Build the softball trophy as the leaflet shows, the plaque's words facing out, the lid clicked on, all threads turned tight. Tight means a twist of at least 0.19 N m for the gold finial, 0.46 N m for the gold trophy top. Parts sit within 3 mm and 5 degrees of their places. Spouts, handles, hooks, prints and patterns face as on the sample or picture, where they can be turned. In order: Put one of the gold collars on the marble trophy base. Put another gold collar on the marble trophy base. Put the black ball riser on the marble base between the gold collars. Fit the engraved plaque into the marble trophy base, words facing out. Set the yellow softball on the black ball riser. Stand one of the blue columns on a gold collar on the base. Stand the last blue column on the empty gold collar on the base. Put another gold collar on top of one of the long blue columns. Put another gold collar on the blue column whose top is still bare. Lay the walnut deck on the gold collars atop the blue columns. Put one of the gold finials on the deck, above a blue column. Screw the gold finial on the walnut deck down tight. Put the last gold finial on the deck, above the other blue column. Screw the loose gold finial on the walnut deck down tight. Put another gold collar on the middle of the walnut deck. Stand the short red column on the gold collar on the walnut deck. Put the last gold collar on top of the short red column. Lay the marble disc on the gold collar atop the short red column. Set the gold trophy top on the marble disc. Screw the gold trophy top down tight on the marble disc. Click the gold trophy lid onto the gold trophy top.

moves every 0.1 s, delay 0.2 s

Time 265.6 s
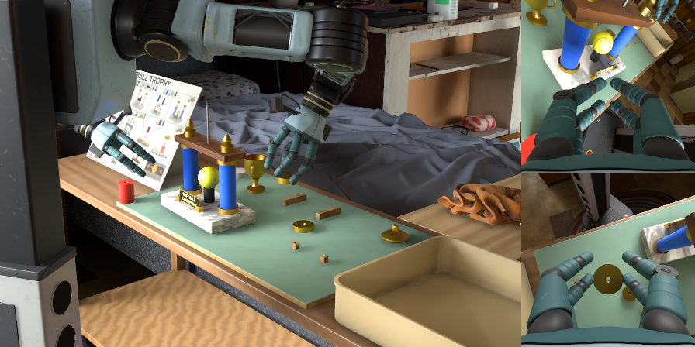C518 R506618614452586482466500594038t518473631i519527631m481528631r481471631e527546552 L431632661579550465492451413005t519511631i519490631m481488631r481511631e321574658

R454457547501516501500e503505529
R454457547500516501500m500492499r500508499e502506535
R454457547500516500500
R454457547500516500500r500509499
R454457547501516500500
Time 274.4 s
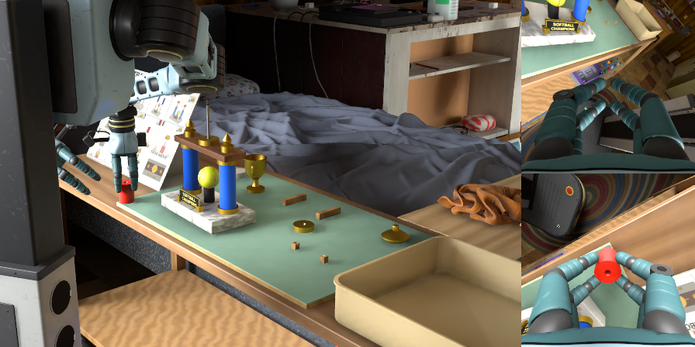C518 R417650680500600500478500598022t518480629i519517628m481517629r481482629e468571627 L406632632580549465492451413005t519511631i519490631m481488631r481511631e297565644

hold
Rt500505500i500496500m500495500r500505500
Rr500505500
Rt500505500r500505500
Rt500505500i500496500m500495500r500505500
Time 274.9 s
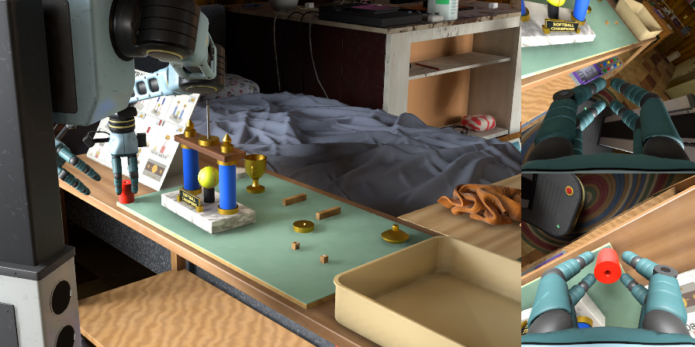C518 R417650680500600500478500598033t518476631i519525631m481525631r481475631e468571627 L406632632580549465492451413005t519511631i519490631m481488631r481511631e297565644

Rt500505500i500496500m500495500r500505500
Rt500505500i500496500m500495500r500505500
Rt500505500i500496500m500495500r500505500
Rt500505500i500496500m500495500r500505500
Rt500500499i500496500m500500499r500505500
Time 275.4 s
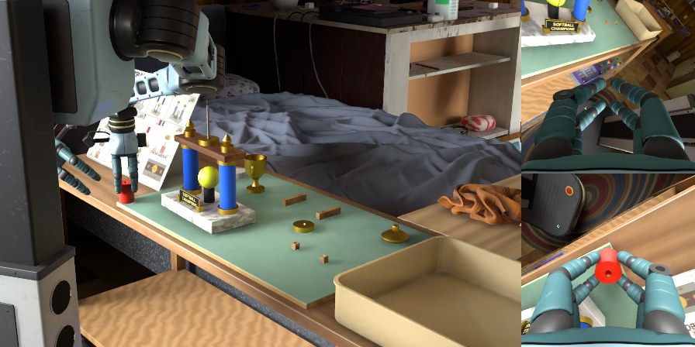C518 R417650680500600500478500598020t518483631i519519631m481517631r481482631e468571627 L406632632580549465492451413005t519511631i519490631m481488631r481511631e297565644

Rt500499500i500496501r500501500
Rt500507498i500492498m500490497r500508497
Rt500514495i500485493m500480492r500516492
R501498499t500518492i500478489m500474488r500524488
R501490499i500478489
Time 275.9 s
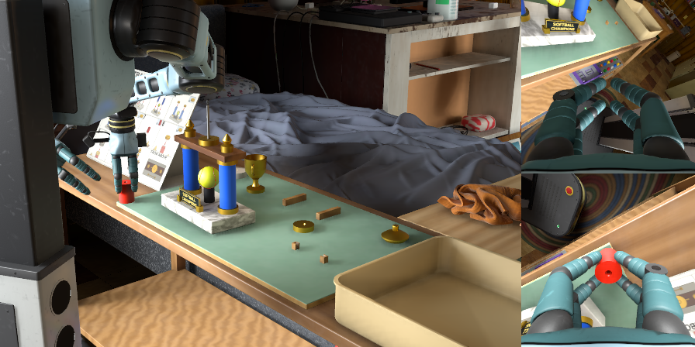C518 R417650680500600500478500598014t519485631i519516631m481516631r481485631e468571627 L406632632580549465492451413005t519511631i519490631m481488631r481511631e297565644

R501479499
R501463498t499514494m500477489
R502449498e516476507
R505438496
R509432495
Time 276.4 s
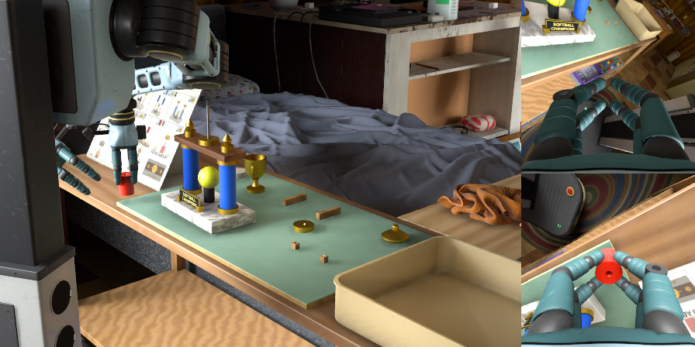C518 R417644680500600501478499598011t519488630i519514630m481514631r481487630e470569628 L406632632580549465492451413005t519511631i519490631m481488631r481511631e297565644

R514429493499499500500
R519429490499498500500
R526431488e532469496
R531434485500497500500e534470493
R538438483500497500500e538472488
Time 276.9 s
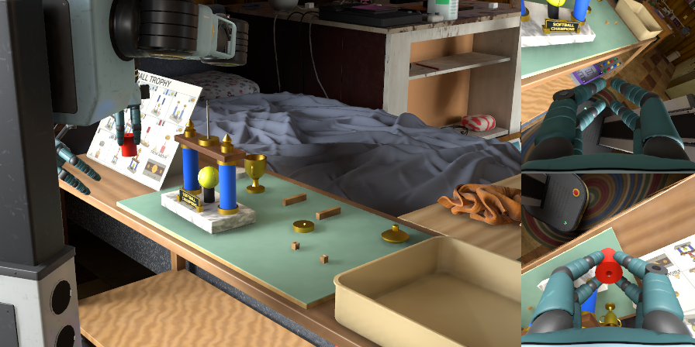C518 R421618678500600501477499597011t519488630i519514630m481514631r481487630e480558629 L406632632580549465492451413005t519511631i519490631m481488631r481511631e297565644

R543442480499496500500e541473483
R549448478499496500500
R553453476499496500500
R557459475499496499500
R560464473499495499500
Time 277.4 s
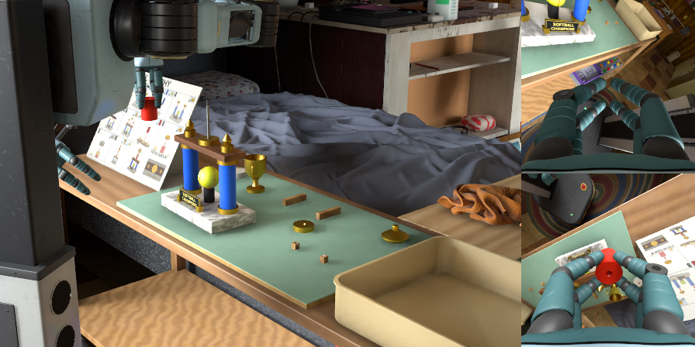C518 R436596672499600501473499596011t519488630i519514630m481514631r481487630e495548624 L406632632580549465492451413005t519511631i519490631m481488631r481511631e297565644

R562469473499495499500
R561473473499495500500
R554478476499496500500
R545483480499497500500i501478489m501477489r501521490
R531492485
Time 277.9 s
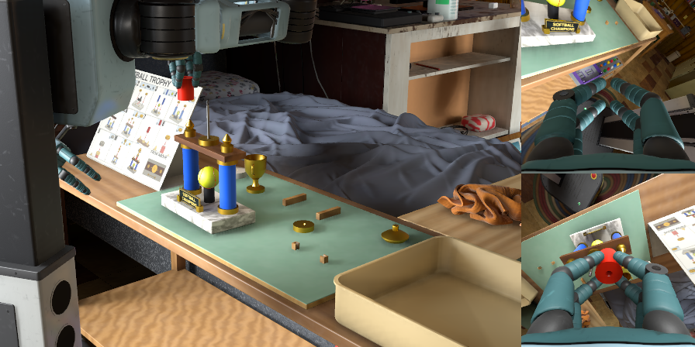C518 R459583663499600501467499594011t519488630i519514630m481514631r481487630e512543611 L406632631580549465492451413005t519511631i519490631m481488631r481511631e297565644

R519500491
R509504495500499499500
hold
hold
hold
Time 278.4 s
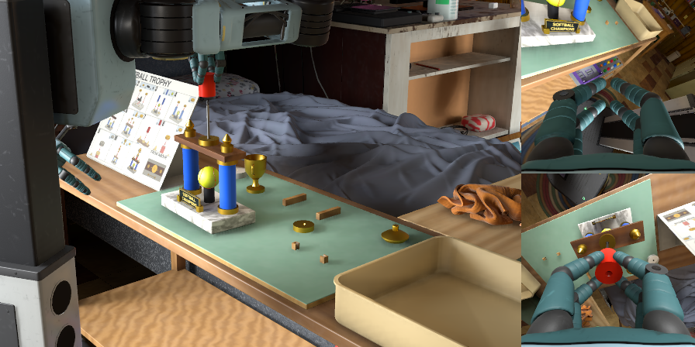C518 R469582658499600501465499594011t519488630i519514630m481514631r481487630e518543602 L406632631580550465492451413005t519511631i519490631m481488631r481511631e297565644

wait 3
R499499499
Rt499513495i501478489m501476489r501521490
Ri501478489m501476489r501521490
Ri501478488m501477489r501521490
Ri501478488m501477489r501521489
Ri501479489m501477489r501522489
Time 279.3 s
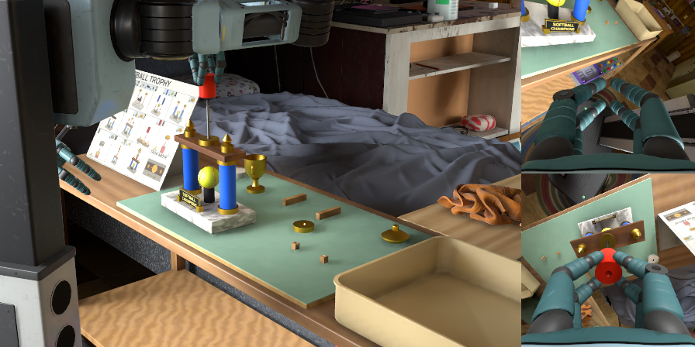C518 R469582658500600501465499594011t519487630i519514630m481514631r481487630e518543602 L406632631580550465492451413005t519511631i519490631m481488631r481511631e297565644

Ri501479489m501477489r501522489
R500500498i501479489m501477489r501522489
R499504498i501479489m501477489r501522489
R499508498500500499500i501479489m501477489r501522489
R499511498i501479489m501477489r501522489
R500514498i502479489m502477489r502522489e500502500
R500520498i502479489m502477489r502522489
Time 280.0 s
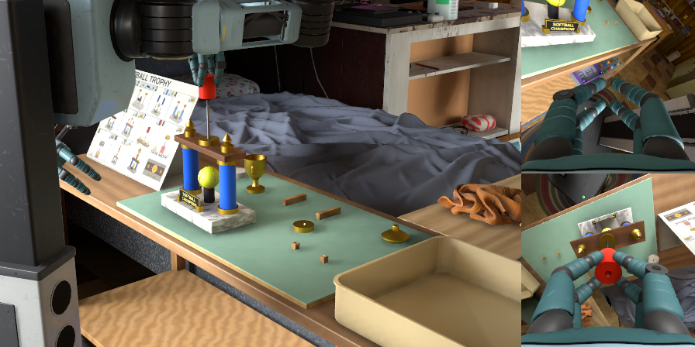C518 R469583658500600501465499594011t519487630i519514630m481514631r481487630e518543602 L406632631580550465492451413005t519511631i519490631m481488631r481511631e297565644

R500528498i502479489m502477489r502522489
R500537498i502479489m502477489r502522489
R500543499i502479489m502477489r502522489
R500541499i502479489m502477489r502522489
R500535499t498514494i502479489m502477489r502522489
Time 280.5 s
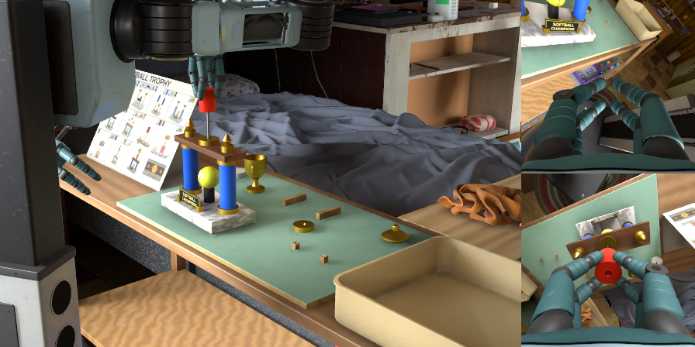C518 R468591658501600501465500593011t519487630i519514630m481514631r481487630e519546601 L406632631580550465492451413005t519511631i519490631m481488631r481511631e297565644

R500526498i502479489m502477489r502522489
R500518498i502479489m502477489r502522489
R500511498i502479489m502477489r502522489
Ri502479489m502477489r502522489
R500502499i502479489m502477489r502522489
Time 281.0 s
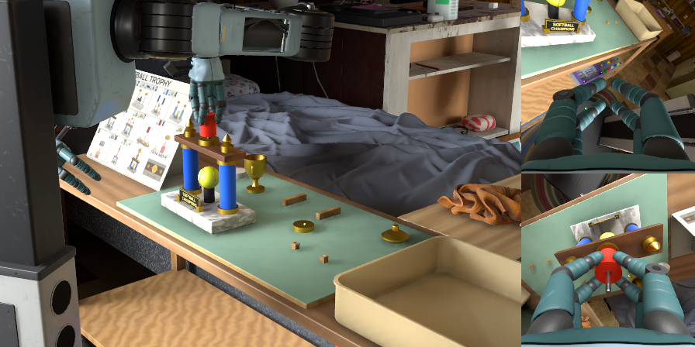C518 R469604658501600501465500593011t519487630i519514630m481514631r481487630e519551600 L406632631580550465492451413005t519511631i519490631m481488631r481511631e297565644

Ri502479489m502477489r502522489
Ri502479489m502477489r502522489
Ri502479489m502477489r502522489
Rt499510496i501484492m502482492r502517492
Rt500504499i501494498m501494498r501506498
Rt500499500i500501500m500501500r500499500
Rt500497500i500503500m500503500r500497500
Rt500495500i500504500m500505500r500495500
Rt500482500i500518500m500517500r500482500
Rt500479500i500522500m500521500r500478500
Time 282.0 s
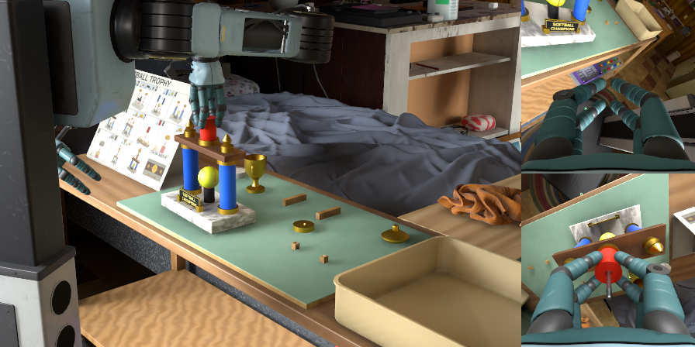C518 R469605658501600501465499593015t519485631i519516630m481516631r481485631e519552600 L406632631580550465492451413005t519511631i519490631m481488631r481511631e297565644

Rt500487500i500514500m500513500r500485500
Ri500505500m500505500r500494500
Rt500501500r500501500
R500498499r500501500
R500490499
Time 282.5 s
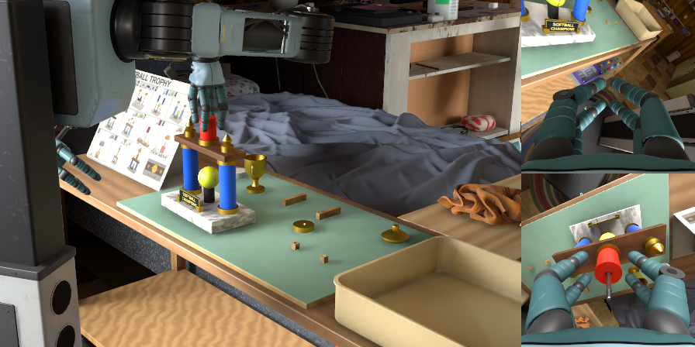C518 R469606658501600501465500593052t519466631i519534631m481534631r481466631e519552600 L406632631580550465492451413005t519511631i519490631m481488631r481511631e297565644

R501481499i500499500
R503474500
R508472501
R518482504500499500500e503490496
R530496506e506493490
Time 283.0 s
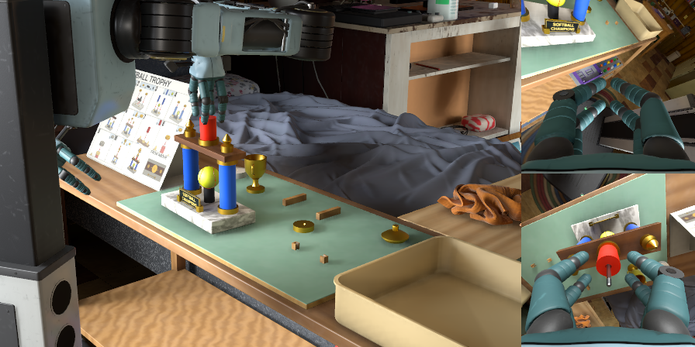C518 R469600658501600501465499593051t519467631i519533631m481533631r481467631e519550600 L406632631580550465492451413005t519511631i519490631m481488631r481511631e297565644

R543511508500498500500
R554522507500497500500
R560529504500496500500
R564532498500496500500
R563534490500496500500
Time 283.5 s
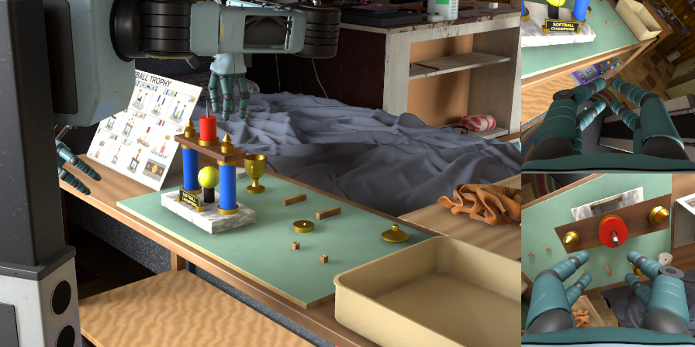C518 R482601661500600500462500593050t519467631i519533631m481533631r481467631e521548596 L406632631580549465492451413005t519511631i519490631m481488631r481511631e297565644

R561535481500496500500
R556535471500496499500
R551535462
R544535454500497499500
R537536449500497500500
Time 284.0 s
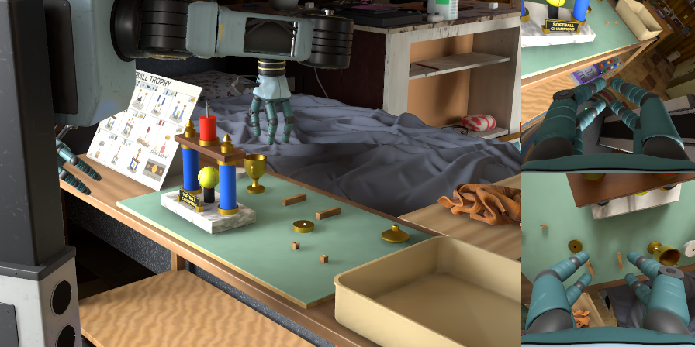C518 R505614656500600500457500591050t519467631i519533631m481533631r481467631e526551584 L406632631580550465492451413005t519511631i519490631m481488631r481511631e297565644

R529542451500497500500
R523549457
R516556468500498500500
R510557479e498510498
R505549488e498510506
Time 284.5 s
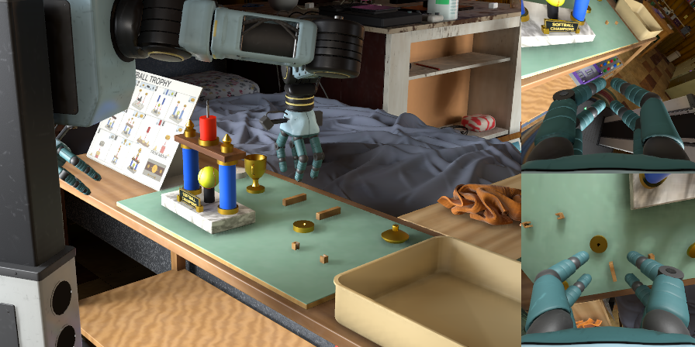C518 R518630639500600500454499589050t519467631i519533631m481533631r481467631e528552567 L406632631580550465492451413005t519511631i519490631m481488631r481511631e297565644

R502538494
R500523497
hold
hold
hold
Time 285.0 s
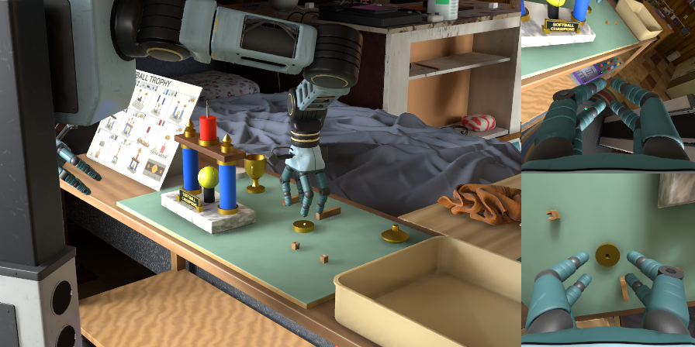C518 R521647635499600500453500588050t519467631i519533631m481533631r481467631e528555567 L407632631580550465492451413005t519511631i519490631m481488631r481511631e297565644

R499500499
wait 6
R499506500500500499500
R499514500
R499521500
R499523500
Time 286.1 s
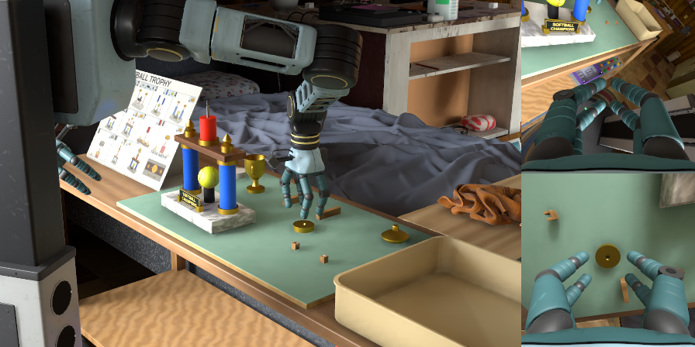C518 R520647635500600500454500589050t519467631i519533631m481533631r481467631e527556568 L406632631580550465492451413005t519511631i519490631m481488631r481511631e297565644

R499521499
R499517499
R499511499
hold
hold
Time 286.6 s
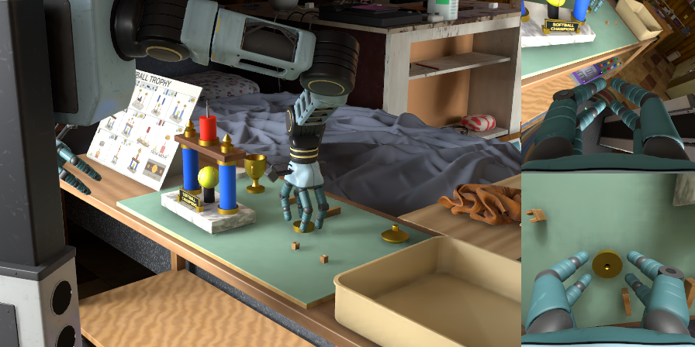C518 R520655635500600500453500589050t519467631i519533631m481533631r481467631e526559571 L406632631580550465492451413005t519511631i519490631m481488631r481511631e297565644

hold
hold
Rt500505500i500495500m500495500r500505500
hold
Rt500505500m500495500r500505500
Rt500505500i500495500m500495500r500505500
